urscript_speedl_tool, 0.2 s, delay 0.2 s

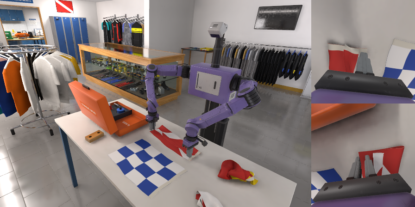R -10 742 1167, 0 100 0, 78 0 62, 15. L 227 741 868, 0 100 0, -78 0 -63, 0. Base. Camera 776, 1 41 91, 100 -2 0

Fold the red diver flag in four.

speedl(in_tool([0.000, 0.003, 0.024, 0.00, 0.00, 0.00]), a=5) # right
rq_move(213) # right
speedl(in_tool([0.002, 0.003, 0.028, 0.00, 0.00, 0.00]), a=5) # left
rq_move(255) # left
set_base([0.000, 0.000, 0.00])
